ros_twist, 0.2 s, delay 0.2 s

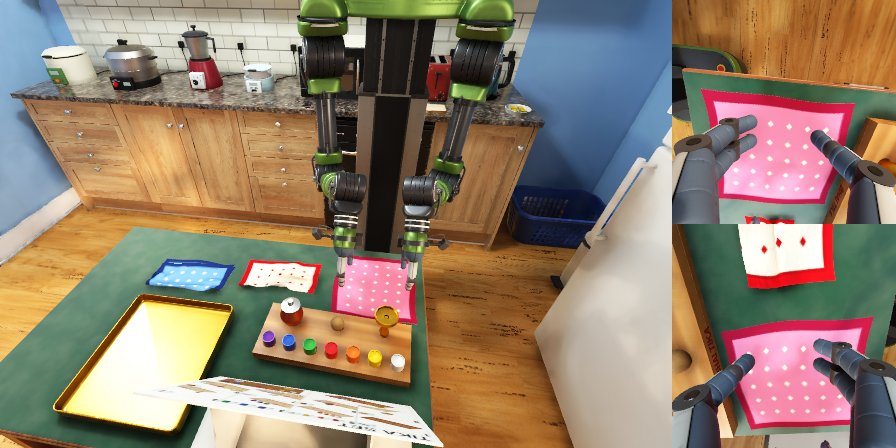R 530 -94 866, 2 0 -100, -100 1 -2, 64, tips 0 -41 146, 12 40 147, -12 40 147. L 519 81 866, 1 0 -100, 100 1 1, 58, tips 0 38 145, 12 -37 147, -12 -37 147. Base. Camera 1145 -21 1534, -77 -12 -63, -15 99 0

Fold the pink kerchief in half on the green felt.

right_twist: {linear: {x: -0.007, y: -0.004, z: -0.047}, angular: {x: 0.00, y: 0.06, z: 0.00}}
right_gripper: {position: 0.079}
right_thumb: {thumb_x: 0.000, thumb_y: -0.016, thumb_z: 0.000}
right_index: {index_x: 0.000, index_y: 0.014, index_z: 0.000}
right_middle: {middle_x: 0.000, middle_y: 0.015, middle_z: 0.000}
left_twist: {linear: {x: 0.001, y: -0.005, z: -0.049}, angular: {x: 0.00, y: 0.07, z: 0.01}}
left_gripper: {position: 0.076}
left_thumb: {thumb_x: 0.000, thumb_y: 0.013, thumb_z: 0.000}
left_index: {index_x: 0.000, index_y: -0.017, index_z: 0.000}
left_middle: {middle_x: 0.000, middle_y: -0.012, middle_z: 0.000}
cmd_vel: {linear: {x: 0.000, y: 0.000}, angular: {z: 0.00}}
